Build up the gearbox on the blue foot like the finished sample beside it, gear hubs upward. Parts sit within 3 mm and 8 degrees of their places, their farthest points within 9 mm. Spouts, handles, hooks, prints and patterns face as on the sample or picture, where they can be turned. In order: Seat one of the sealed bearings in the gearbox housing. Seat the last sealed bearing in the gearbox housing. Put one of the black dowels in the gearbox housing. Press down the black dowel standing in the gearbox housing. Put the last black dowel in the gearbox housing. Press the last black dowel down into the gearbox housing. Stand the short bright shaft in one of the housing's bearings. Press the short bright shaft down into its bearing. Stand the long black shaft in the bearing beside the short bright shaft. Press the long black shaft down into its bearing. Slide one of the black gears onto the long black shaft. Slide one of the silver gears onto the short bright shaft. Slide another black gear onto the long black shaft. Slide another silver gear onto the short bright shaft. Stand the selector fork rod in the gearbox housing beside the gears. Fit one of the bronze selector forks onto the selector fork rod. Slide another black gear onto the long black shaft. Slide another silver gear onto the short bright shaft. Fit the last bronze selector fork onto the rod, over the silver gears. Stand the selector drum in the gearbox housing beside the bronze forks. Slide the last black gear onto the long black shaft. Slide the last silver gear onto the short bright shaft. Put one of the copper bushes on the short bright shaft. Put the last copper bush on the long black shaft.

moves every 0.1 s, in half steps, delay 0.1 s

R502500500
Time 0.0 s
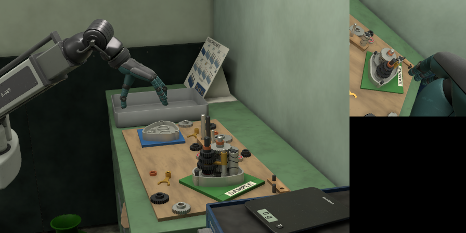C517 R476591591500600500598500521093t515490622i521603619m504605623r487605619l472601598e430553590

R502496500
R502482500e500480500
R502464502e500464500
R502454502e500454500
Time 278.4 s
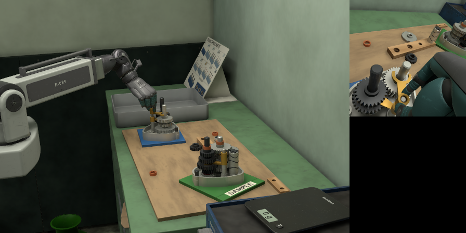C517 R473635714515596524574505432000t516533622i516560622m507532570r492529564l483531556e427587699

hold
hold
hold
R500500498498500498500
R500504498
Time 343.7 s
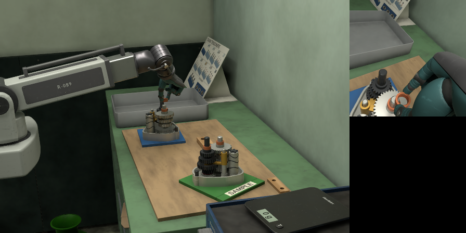C517 R487620708470593522566503575003t516531622i515565623m507532570r492529565l483531557e464578664

R499506534t501507498i501492499
R499508514t501506498i501493499m500500501
Rt501504499i501496499m500501503r499500500l500500503
Rm500501505r499500502l500500504
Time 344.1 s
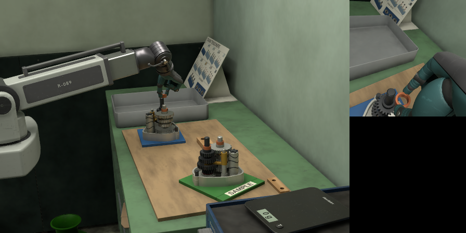C517 R485620717470593522566503575003t516530622i515564623m507532570r492529565l483531557e463578671

Rt500505499m500501505r499500503l500500505
Rm500501504
hold
R502500496
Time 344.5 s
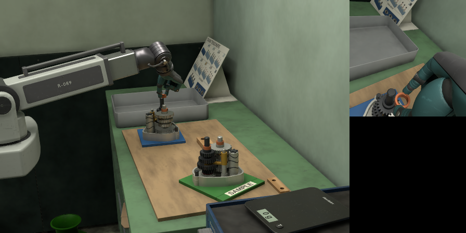C517 R485620717470593523566503575004t516529622i516564623m507533576r492529568l483531561e463578671

Ri500496499m500500501r500501500l501500502
hold
hold
hold
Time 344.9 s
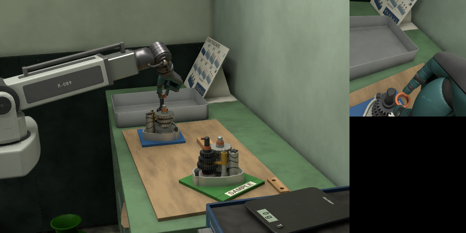C517 R485620717470593523566503575004t516530622i515565622m507534577r492530570l483531562e463578671

hold
R497502516500500502500
R493504535
R494510533500500502500
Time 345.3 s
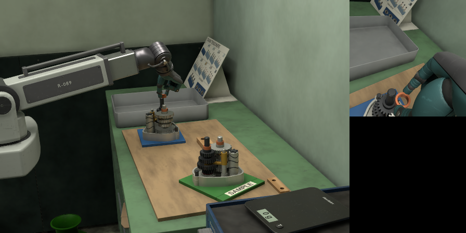C517 R485620718470593523566503575004t516530622i515565622m507534577r492530570l483531562e463578672

R495518520
R499522508
R502524500
R504528498
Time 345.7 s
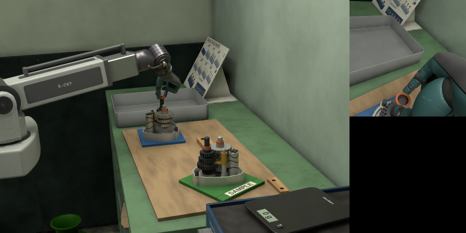C517 R484624723469592523566504575004t516530622i515564622m507534577r492530570l483531562e462581677

R504532498
R502532500
R502528498
R502516498
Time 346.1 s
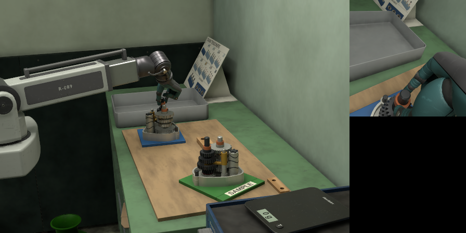C517 R484630723469592523566504575004t516529622i515564622m507534577r492530570l483531562e462586677

R502504498
Rt501506498
hold
Rt500504499i500497500r500500499
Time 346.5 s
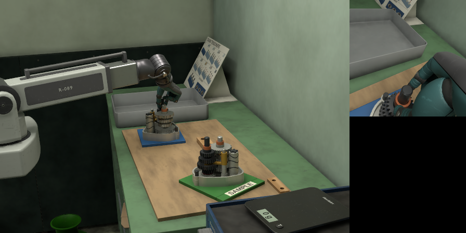C517 R484632723469592523566504575004t516530622i515564622m507534577r492530570l483531562e462588677

Rt500501500i500499500
Rt500499500i500500499r499500500l499500500
Ri500501500r499500500l500500499
Rt500499500r500500499l501500500
Rt500499500i500501500r501500500l501500500
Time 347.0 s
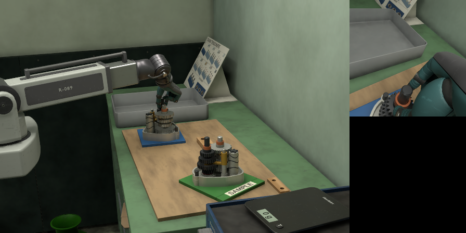C517 R484633723469592523566504575006t516528622i515565623m507534577r491530570l482531562e462588677

Rt500497500i500503500
hold
Rt500497500m500501503r500500502l500500502
Rt499498500i500502500r499501503
Ri500502500m500501503l500500502
Rm500502506r499501503l500500502
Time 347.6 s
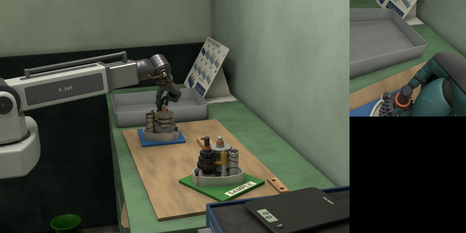C517 R484633723469592523566504575012t516525622i515569623m507534580r492531572l483530563e462588677

Rm499502506r500501503l500500502
Ri500501500r500500504l500502507
hold
Rm500500501r500500502
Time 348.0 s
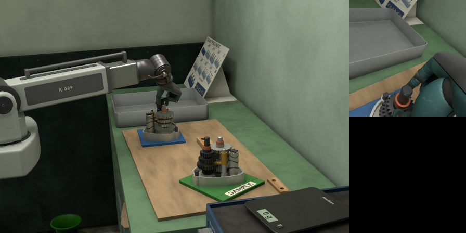C517 R484633723469592523566504575014t515524622i515570623m506536586r491531577l483531567e462588677

R502498498
R502488498
R502476500l500500501
R502466500
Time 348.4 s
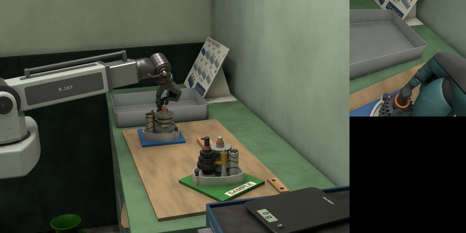C517 R484631723469592523566504575014t515524622i515571623m506536586r491532578l482532570e462587677

R502462498
R502462498
R502470498
R502482498
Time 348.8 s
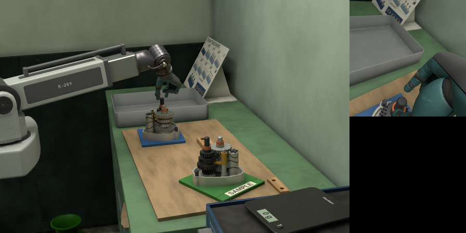C517 R484623723469592523566504575014t515524622i515571623m506536586r491532578l482532570e462581677

hold
hold
hold
R499492492496502496500t500498500i500503500
R497480482489502491500t500494500i500506500
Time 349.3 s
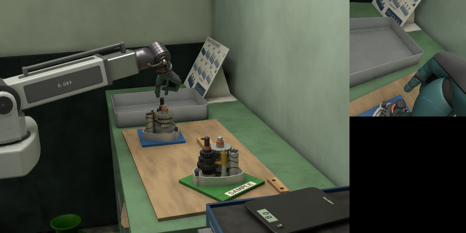C517 R484621723469592523566504575014t515524622i515571623m506536586r491532578l482532570e462579677

R492470475485502483500t500491500i500509500
R490462471482502479500t500489500i500511500
R489458467480504477500t500488500i500511500
R489458465480504477500t500488500i500511499
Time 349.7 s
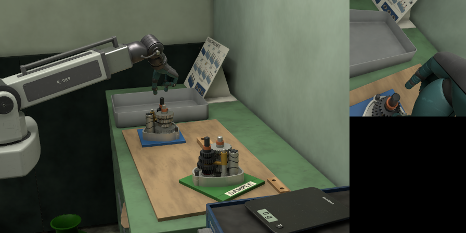C517 R482616718480597513568504573026t515516622i515579623m506536586r491532578l482532570e456572676

R489458465480502477500t500488499i500511498
R492462469480502479500t500488500i500511498
R494470474485502483500t500488500i500511498
R495480482489502489500t500488500i500510497
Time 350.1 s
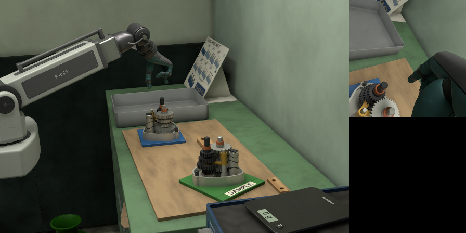C517 R480607711497600499570503571047t515502622i515593622m506536586r491532578l482532570e445563676

R499488490494500494500i500507498
hold
Ri500502499
R502502498
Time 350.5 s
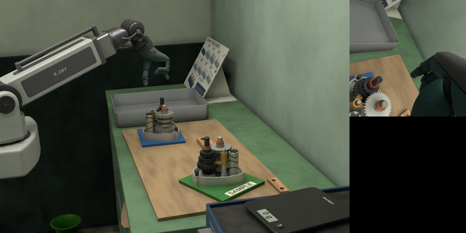C517 R480604708503600494571502571064t515490622i515602619m506536586r491532578l482532570e442561676

hold
R502500498
hold
hold
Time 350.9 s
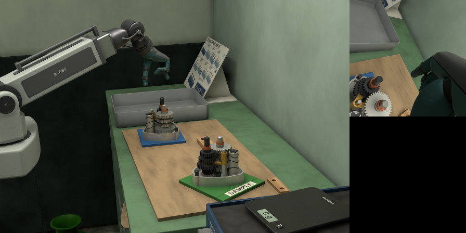C517 R480604708503600494571502571065t515490622i515603619m506536586r491532578l482532570e442561676

hold
hold
hold
hold
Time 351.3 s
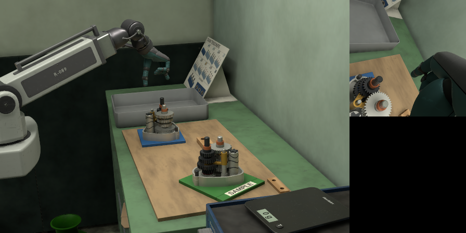C517 R480604708503600494571502571065t515490622i515603619m506536586r491532578l482532570e442561676

done
